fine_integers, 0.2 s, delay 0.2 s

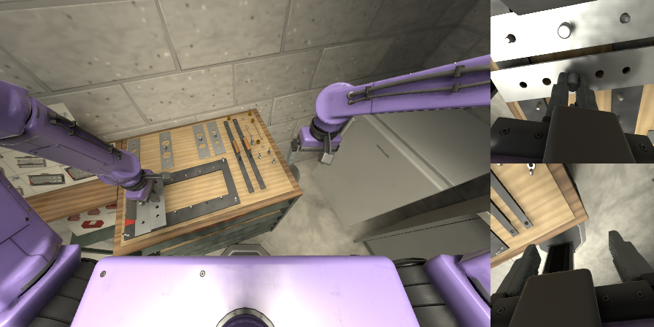R 406 -196 197, 0 0 -100, 0 -100 0, 94. L 336 327 56, 0 0 -100, 100 -3 0, 14. Base. Head 0 58. Camera 119 0 631, 53 0 -85, 0 -100 0
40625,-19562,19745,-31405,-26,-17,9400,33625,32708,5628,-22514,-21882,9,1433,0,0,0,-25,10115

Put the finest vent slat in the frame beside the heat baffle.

40632,-19542,19743,-31406,-27,-21,9400,33628,32759,4179,-22514,-21889,7,23,1,0,1,-26,10113
